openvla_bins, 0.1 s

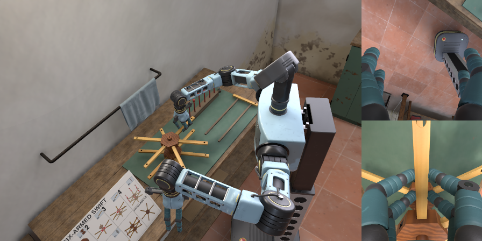R 15 36 1646, 13 68 72, 77 40 -51, 11, tips 18 -14 129, 19 14 130, -19 14 130, -19 -14 130. L -11 303 985, 11 68 73, 17 -74 66, 112, tips 19 66 131, 19 -66 131, -19 -66 131, -19 66 131. Base. Camera 1404, -11 -68 -73

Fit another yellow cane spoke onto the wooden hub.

131 131 125 130 137 137 0 128 128 128 128 128 128 128 128 128 128 128 128 128 128 128 128 128 128 255 128 128 128 128 128 128 128 128 128 128 128 128 128 128 128
